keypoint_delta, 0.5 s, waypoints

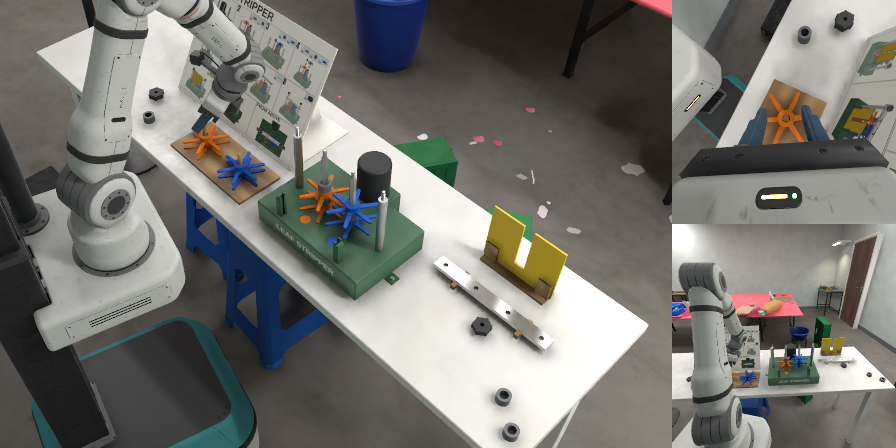R -292 1162 1333, -52 84 15, 28 0 96, 48. Base. Camera 1252, 1 75 66, 100 -1 0

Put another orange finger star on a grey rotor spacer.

R500540501500499500500499500 B500500500
